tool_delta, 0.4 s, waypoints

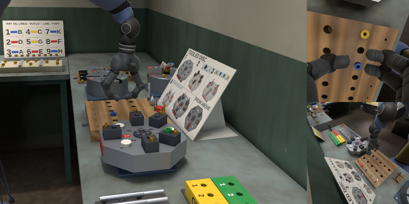R -108 421 1226, -11 99 -4, -93 -11 -36, 25, tips 0 -25 158, 15 23 160, -15 23 161. Camera 1356, 1 33 94, 100 -3 0

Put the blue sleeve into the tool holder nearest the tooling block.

R439503559500499503501t500500500i500500500m500500500
